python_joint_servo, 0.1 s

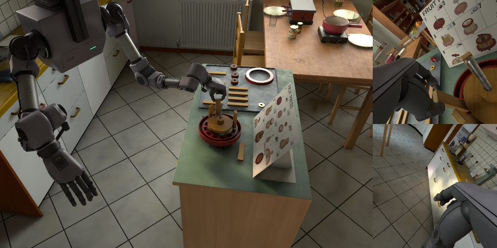R joints 41 28 99 29 -102 4, 592 -425 1182, 0 0 -100, 100 0 0, 96, tips 15 -12 123, 26 105 124, 5 106 125, -16 106 122, -40 102 103. L joints 20 6 88 -28 -87 48, 542 414 971, -4 10 -99, -58 -81 -6, 11, tips 15 -28 125, 22 -64 126, 5 -45 64, -12 -43 57, -28 -40 52. Torso joints 784. Base. Camera 1206 -638 1929, -47 57 -67, 78 62 -3
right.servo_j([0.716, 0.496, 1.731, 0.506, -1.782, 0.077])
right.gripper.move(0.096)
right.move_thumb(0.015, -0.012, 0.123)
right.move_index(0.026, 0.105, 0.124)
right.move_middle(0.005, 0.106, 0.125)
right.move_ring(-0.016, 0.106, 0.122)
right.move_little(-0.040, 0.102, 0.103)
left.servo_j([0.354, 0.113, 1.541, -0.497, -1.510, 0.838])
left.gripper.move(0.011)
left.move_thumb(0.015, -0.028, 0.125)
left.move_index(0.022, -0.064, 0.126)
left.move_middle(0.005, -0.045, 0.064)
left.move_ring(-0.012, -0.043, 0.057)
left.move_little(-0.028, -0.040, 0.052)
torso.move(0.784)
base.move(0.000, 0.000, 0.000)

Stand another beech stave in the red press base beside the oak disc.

left.servo_j([0.352, 0.118, 1.537, -0.490, -1.512, 0.838])
left.gripper.move(0.000)
left.move_thumb(0.017, -0.035, 0.123)
left.move_index(0.021, -0.057, 0.124)
